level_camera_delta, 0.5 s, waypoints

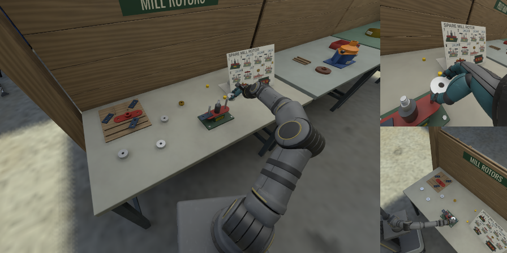R 239 512 684, -54 80 25, 42 0 91, 42, tips 13 13 105, 18 67 105, 3 68 105. Base. Head -6 49. Camera 671, 0 75 66, 100 0 0

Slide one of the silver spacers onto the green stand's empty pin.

R480502508501498500485t503534489i499477494m501485496 B500500500 E499500
